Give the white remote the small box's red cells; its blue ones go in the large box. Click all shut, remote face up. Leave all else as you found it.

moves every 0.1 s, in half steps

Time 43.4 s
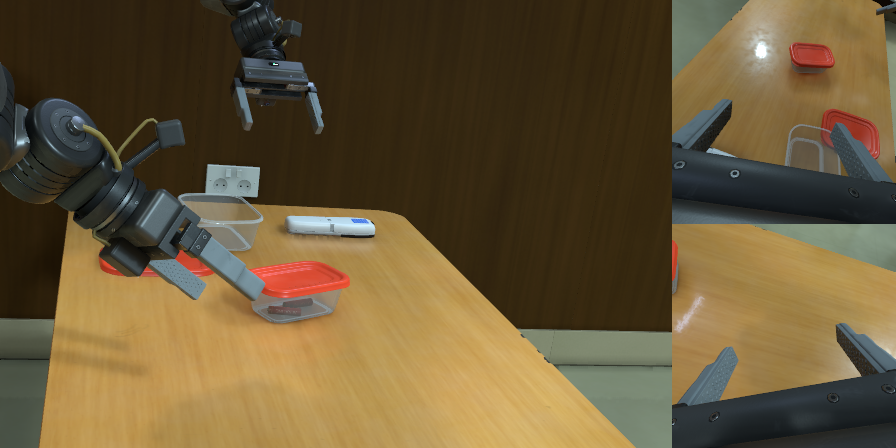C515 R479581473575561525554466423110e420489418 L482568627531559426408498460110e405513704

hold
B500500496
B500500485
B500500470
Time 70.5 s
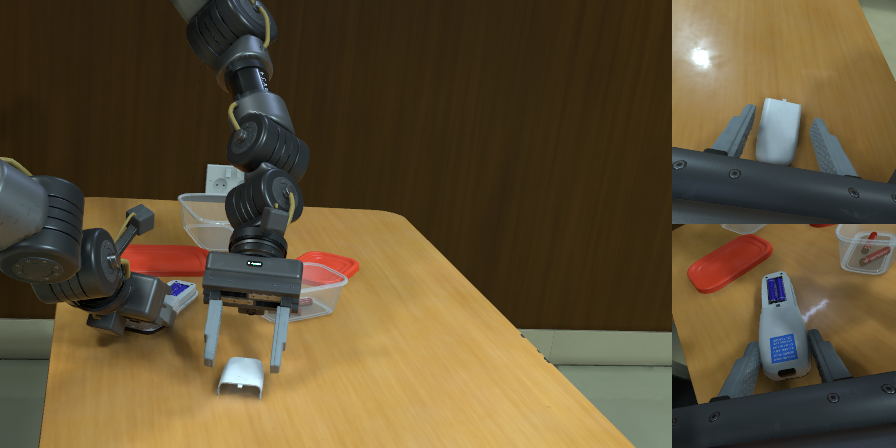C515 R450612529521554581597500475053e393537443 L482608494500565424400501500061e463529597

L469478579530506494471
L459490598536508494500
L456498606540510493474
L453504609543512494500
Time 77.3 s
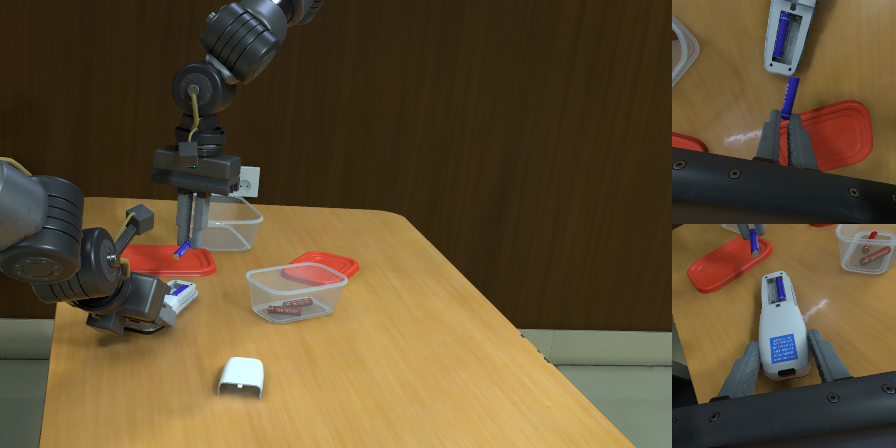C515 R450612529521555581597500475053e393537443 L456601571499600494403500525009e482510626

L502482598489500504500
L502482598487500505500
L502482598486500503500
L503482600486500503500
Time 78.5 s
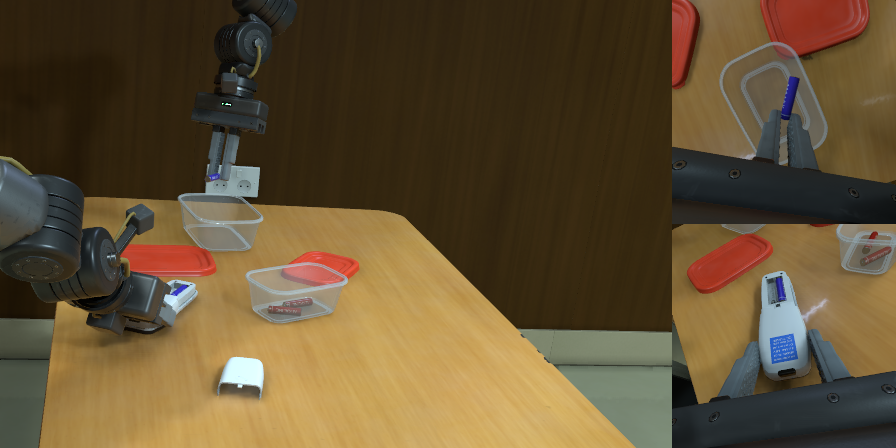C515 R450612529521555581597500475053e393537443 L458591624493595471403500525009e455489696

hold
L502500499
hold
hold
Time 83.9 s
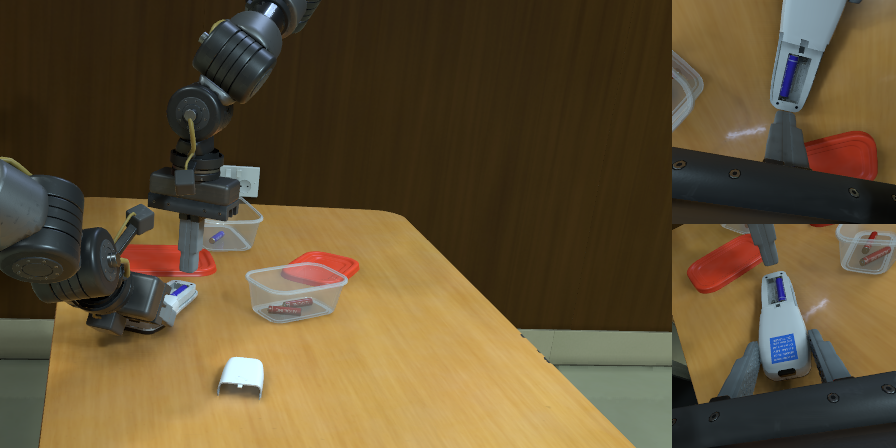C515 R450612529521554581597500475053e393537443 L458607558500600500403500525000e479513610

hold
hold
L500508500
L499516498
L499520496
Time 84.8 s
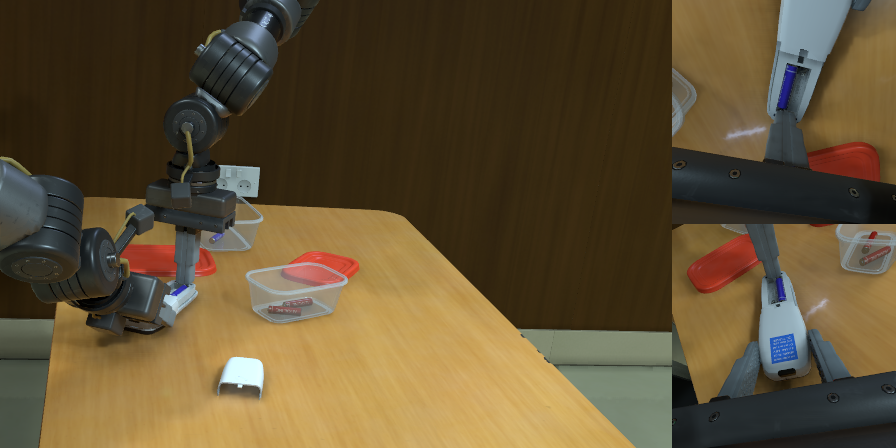C515 R450612529521554581597500475053e393537443 L457610555500600500403500525000e477515607

L494500474
L494500481
hold
L497496488
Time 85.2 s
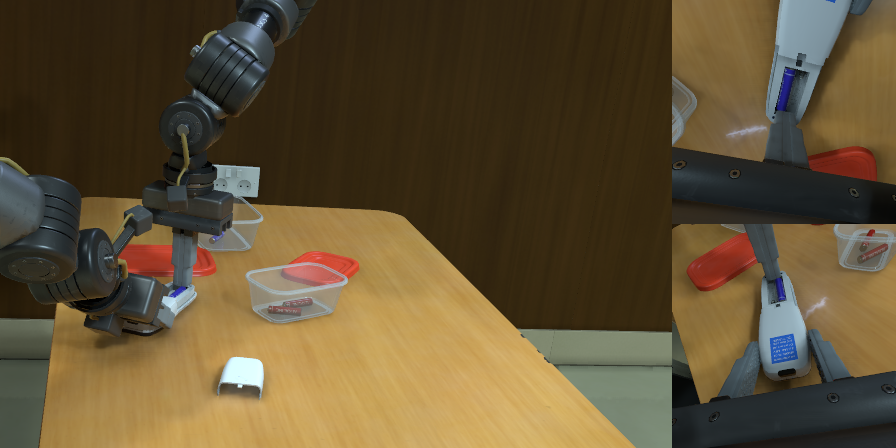C515 R449612528521555581597500475053e393536442 L456610554500600502403500525000e477515604

L497490488
L499486487
L500486489
L504492488
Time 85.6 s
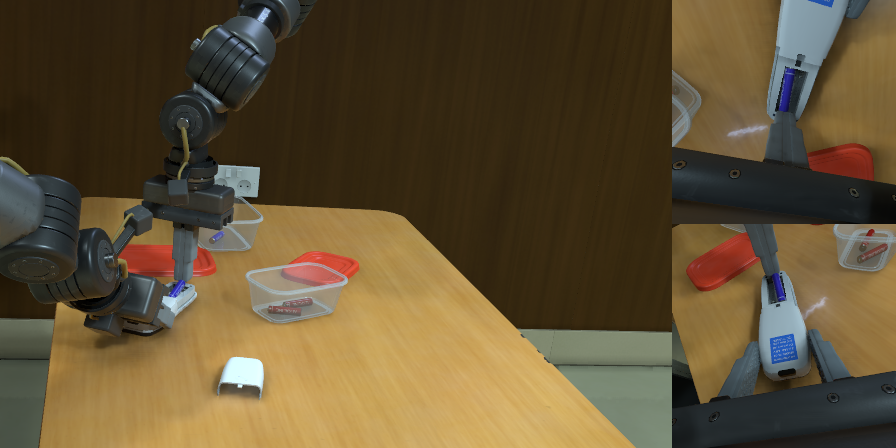C515 R449612528521555581597500474053e393536442 L457608553500600502403500525000e477514604

L504498490
L503502490
L500502494
L500500500
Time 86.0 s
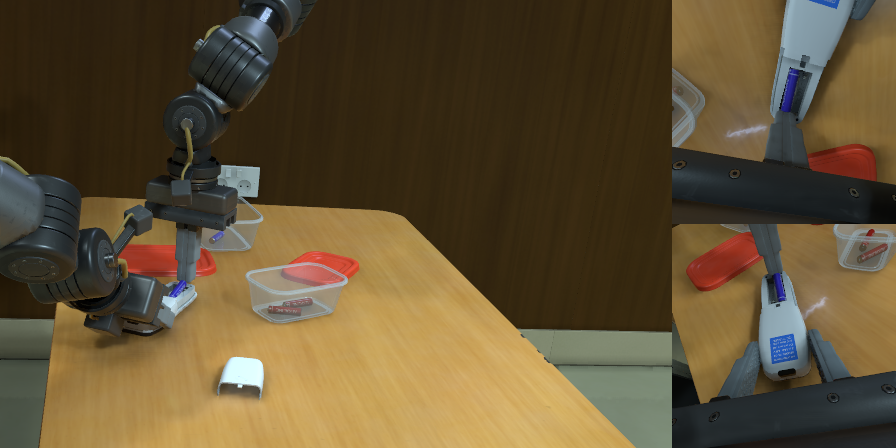C515 R449612528521555581597500474053e393536442 L458608553500600501403500525000e477514604

L502500510
L505500517
L506500519498500501522
L505498513
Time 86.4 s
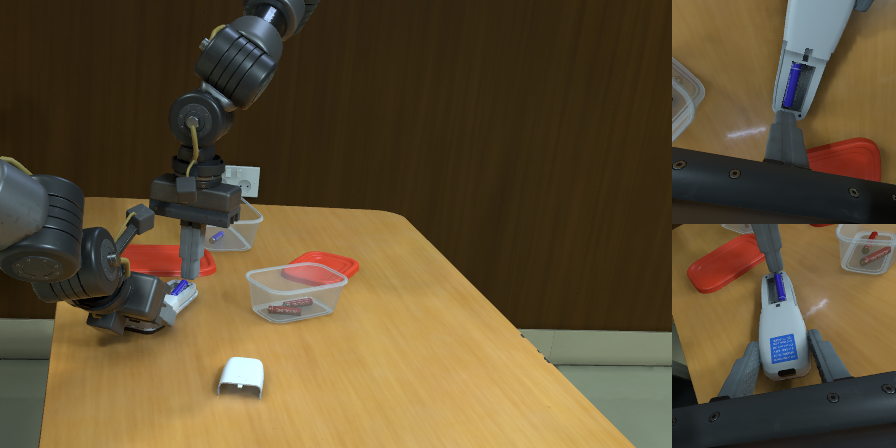C515 R450612529521555581597500475053e393537443 L458608556500600500403500525000e478514608

hold
L500500500
hold
R500500500
hold
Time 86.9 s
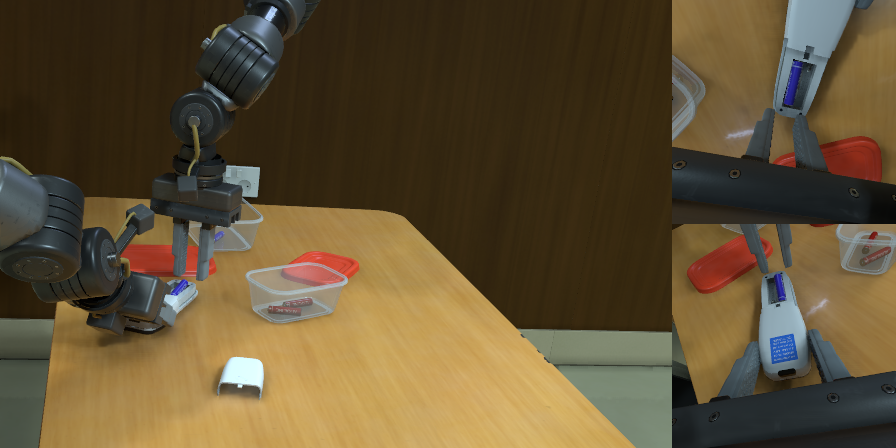C515 R450612529521555581597500475053e393537443 L459608557500600500403500525022e479514609

hold
hold
hold
L499500498
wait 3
L497506493
L495510483
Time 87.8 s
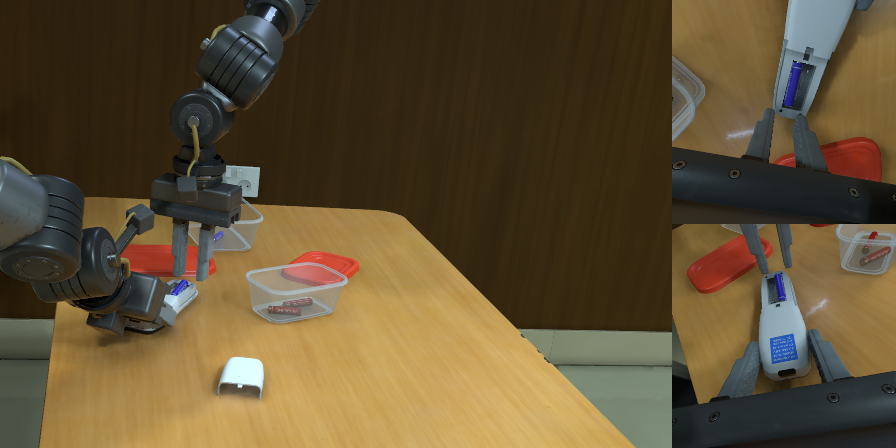C515 R450612529521555581597500475053e393537443 L458609556500600500403500525022e478514608

L494510479
L494506481
L497502488
hold
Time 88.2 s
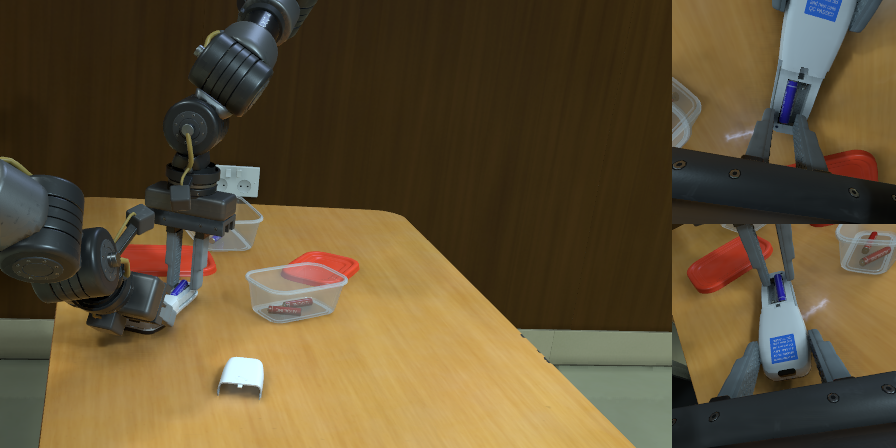C515 R450612529521555581597500475053e393537443 L457610552500600500403500525022e477515604

hold
L500500500500500500495
hold
hold
L498500501500500500495
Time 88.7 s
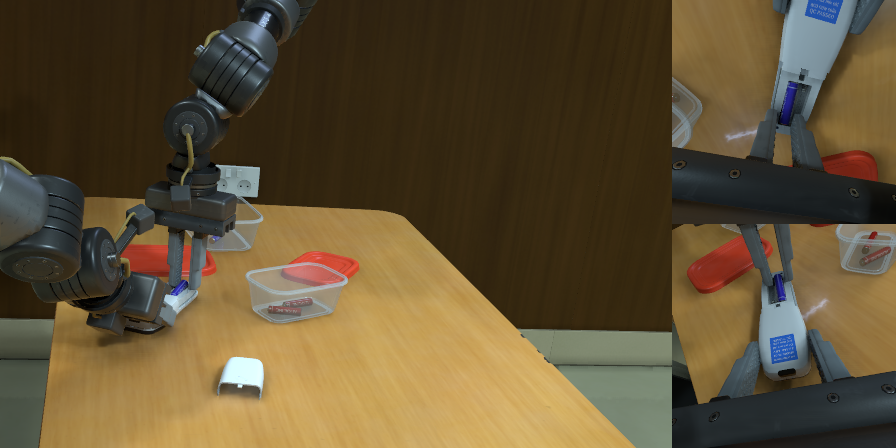C515 R450612529521555581597500475053e393537443 L457610552500600500403500525017e477515604

L499500503500500500495
L501500502500500500495
L500500500500500500497
L500500500500500500497
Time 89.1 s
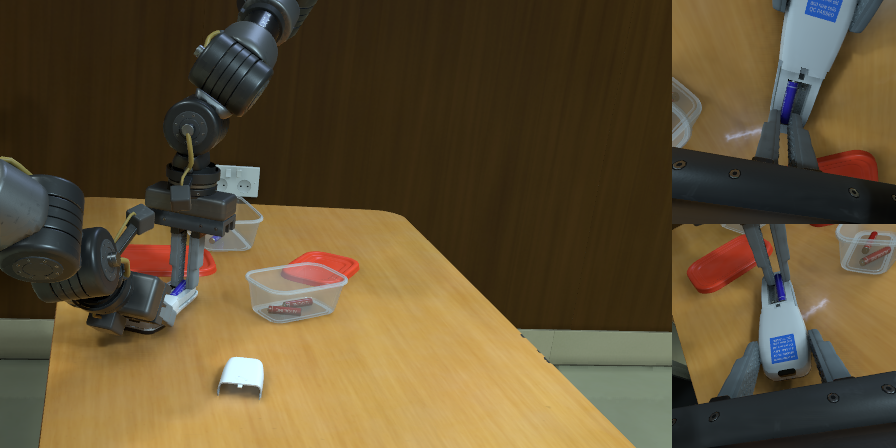C515 R450612529521555581597500475053e393537443 L457610552500600500403500525010e477515604

hold
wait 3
L501486504
L502470510
L502460532497500499500
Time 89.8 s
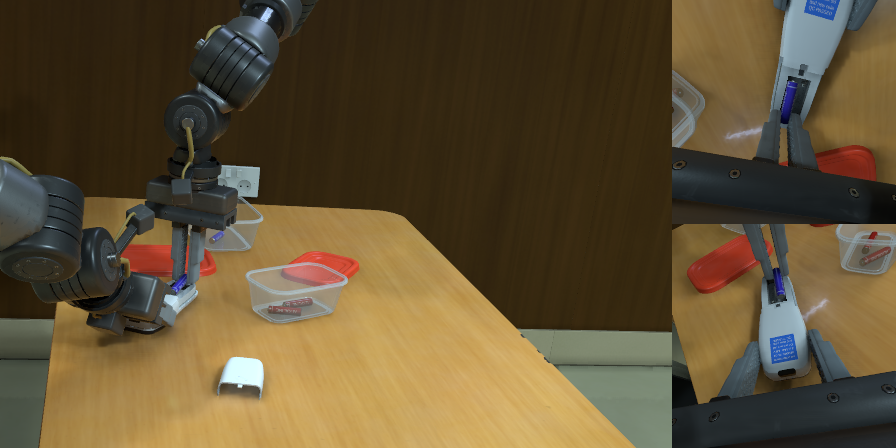C515 R450612529521554581597500475053e393537443 L458607553500600500403500525009e478513605

L500462558494500500500
L501470584490500502500
L498478598489500504500
L498482608489500504500
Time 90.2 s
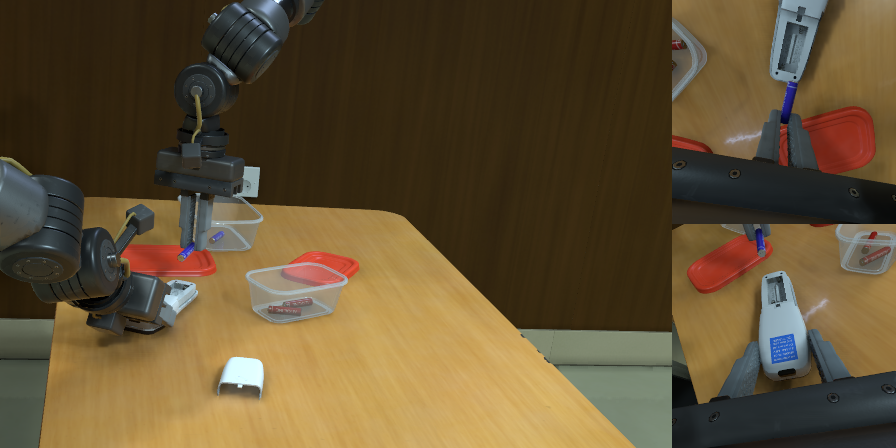C515 R450612529521555581597500475053e393537443 L458601568499600494403500525009e482510625

L498482608487500505500
L497482607486500503500
L497482607488500503500
L498482604489500504500
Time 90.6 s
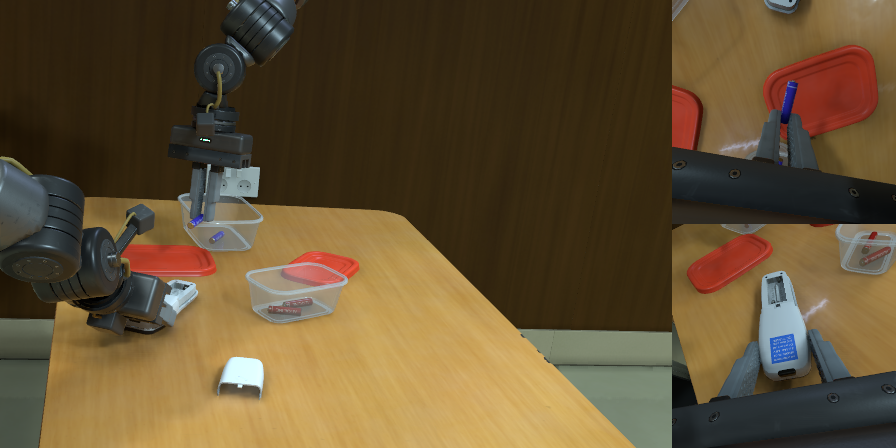C515 R450612529521555581597500475053e393537443 L457597590497599485403501525009e478506656

L498482608487500505500
L497484607486500503500
L499482606488500503500
L498482598488500503500
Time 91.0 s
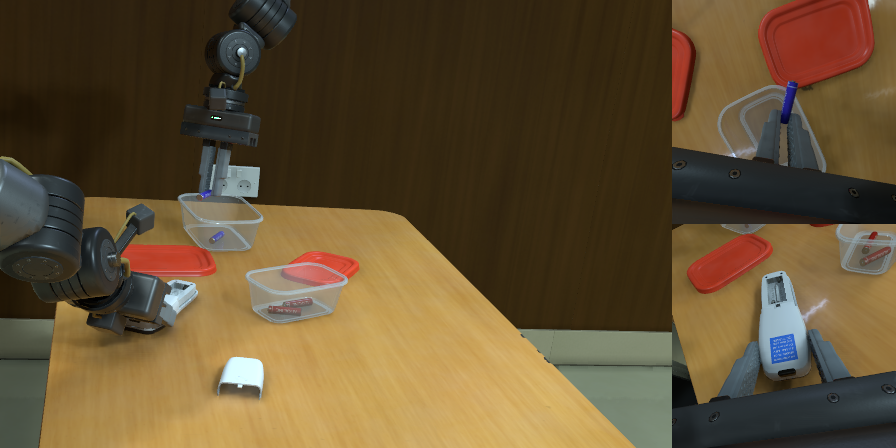C515 R450612529521555581597500475053e393537443 L457593613494597477403500525009e464497684

L498484593489500504500
L498488570493500503500
L500492548494500502500
L501496523
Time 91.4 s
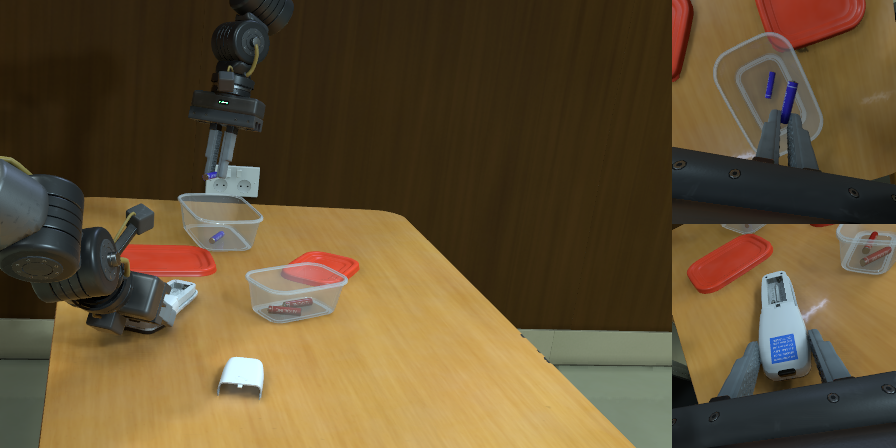C515 R450612529521555581597500475053e393537443 L456591628492595471403500525009e452489699

hold
hold
L500516500e507504495
L500534500e509514490
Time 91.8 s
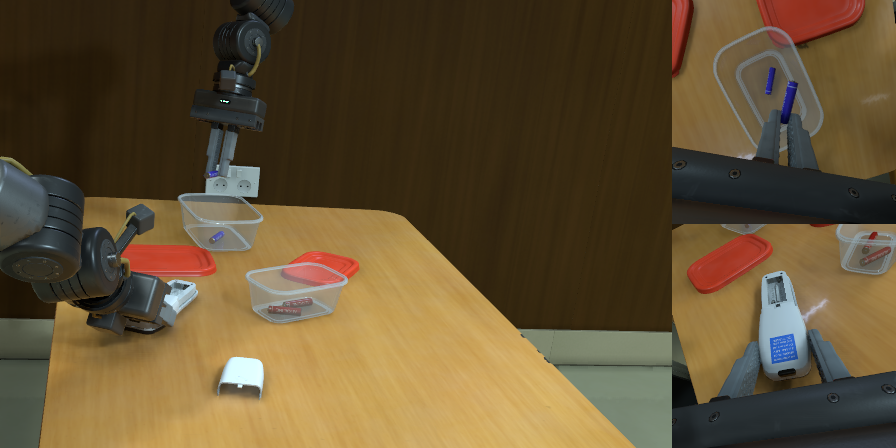C515 R450612529521554581597500475053e393537443 L456591629492595470403500525009e451488699

L500560500500498500500e510530483
L500576500
L498578501
L500566500499500498500
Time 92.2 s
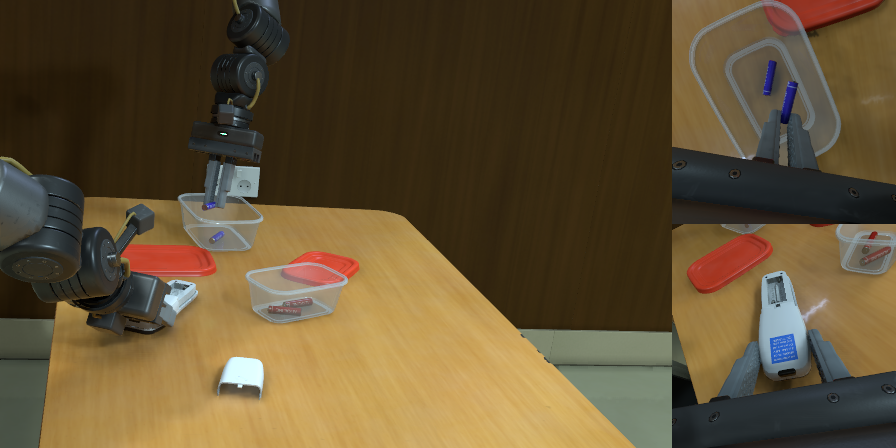C515 R450612529521555581597500475053e393537443 L457604629492595470403499524009e454496694

L500548500
L498530501
L500514500
hold
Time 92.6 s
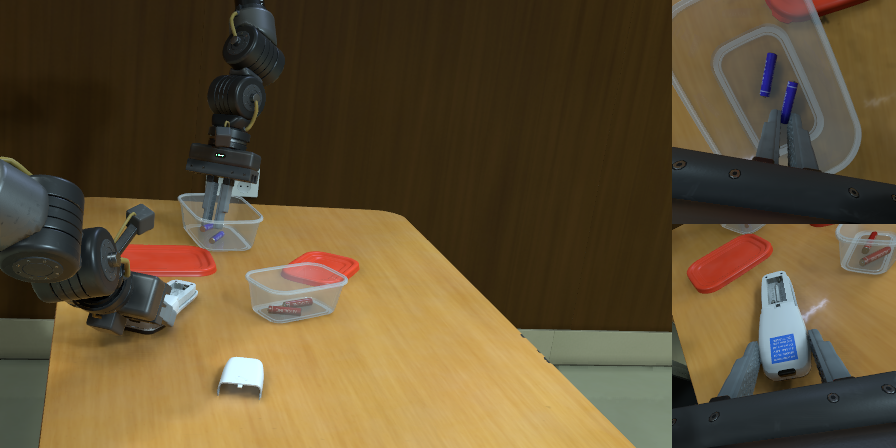C515 R450612529521555581597500475053e393537443 L456613629492595470403500525009e454501692

L500500500
hold
L500500500500500500509
hold
hold
